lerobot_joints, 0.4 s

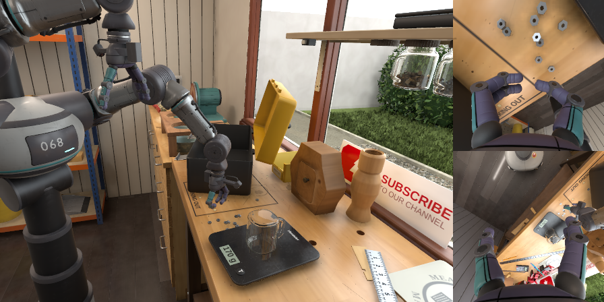R joints 143 -12 56 41 155 106 135, 325 23 357, 0 0 -100, 0 100 0, 83, tips 0 -50 96, 8 49 97, -8 49 97. L joints 117 1 -10 77 13 -41 70, 405 234 36, 0 0 -100, -7 -100 0, 13, tips 0 13 84, 8 -11 84, -8 -12 85. Torso joints 390. Camera 722 -346 462, -42 83 -37, 89 46 3
{"right_j1.pos": 142.7, "right_j2.pos": -11.5, "right_j3.pos": 55.6, "right_j4.pos": 41.0, "right_j5.pos": 154.8, "right_j6.pos": 106.1, "right_j7.pos": 135.1, "right_grip.pos": 100, "right_thumb_x.pos": 0.0, "right_thumb_y.pos": -49.8, "right_thumb_z.pos": 96.1, "right_index_x.pos": 7.6, "right_index_y.pos": 49.0, "right_index_z.pos": 96.9, "right_middle_x.pos": -7.6, "right_middle_y.pos": 49.0, "right_middle_z.pos": 96.9, "left_j1.pos": 117.1, "left_j2.pos": 1.3, "left_j3.pos": -10.5, "left_j4.pos": 77.0, "left_j5.pos": 13.5, "left_j6.pos": -41.0, "left_j7.pos": 69.6, "left_grip.pos": 16, "left_thumb_x.pos": 0.0, "left_thumb_y.pos": 12.8, "left_thumb_z.pos": 84.0, "left_index_x.pos": 7.6, "left_index_y.pos": -11.4, "left_index_z.pos": 84.3, "left_middle_x.pos": -7.6, "left_middle_y.pos": -11.8, "left_middle_z.pos": 84.7, "t1.pos": 389.6}

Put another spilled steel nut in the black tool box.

{"right_j1.pos": 142.6, "right_j2.pos": -11.5, "right_j3.pos": 55.6, "right_j4.pos": 41.0, "right_j5.pos": 154.8, "right_j6.pos": 106.1, "right_j7.pos": 135.0, "right_grip.pos": 100, "right_thumb_x.pos": 0.0, "right_thumb_y.pos": -49.8, "right_thumb_z.pos": 96.1, "right_index_x.pos": 7.6, "right_index_y.pos": 49.0, "right_index_z.pos": 96.9, "right_middle_x.pos": -7.6, "right_middle_y.pos": 49.0, "right_middle_z.pos": 96.9, "left_j1.pos": 115.9, "left_j2.pos": 0.9, "left_j3.pos": -10.7, "left_j4.pos": 75.8, "left_j5.pos": 14.1, "left_j6.pos": -41.2, "left_j7.pos": 71.1, "left_grip.pos": 16, "left_thumb_x.pos": 0.0, "left_thumb_y.pos": 12.7, "left_thumb_z.pos": 83.9, "left_index_x.pos": 7.6, "left_index_y.pos": -11.5, "left_index_z.pos": 84.3, "left_middle_x.pos": -7.6, "left_middle_y.pos": -12.0, "left_middle_z.pos": 84.8, "t1.pos": 389.6}
